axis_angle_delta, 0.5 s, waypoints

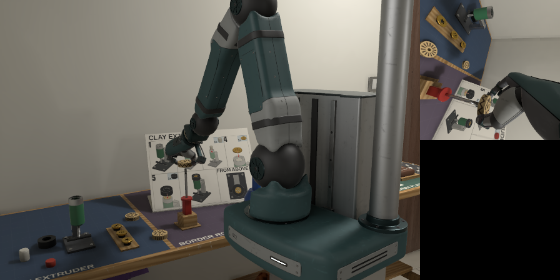R 5 -483 1018, -56 -47 -68, 65 -76 0, 28, tips 15 16 125, 16 73 125, 6 45 63. Base. Camera 627 583 1328, -55 -81 -19, -82 57 -2

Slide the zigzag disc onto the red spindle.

position: 0.0 0.3 -0.8; rotation: 0.05 -0.50 0.87 0.1; gripper: 1.3; thumb: 0.1 1.3 -0.2; index: 0.1 -1.2 -0.2; middle: 0.0 0.0 0.0
base: 0.0 0.0 0.0
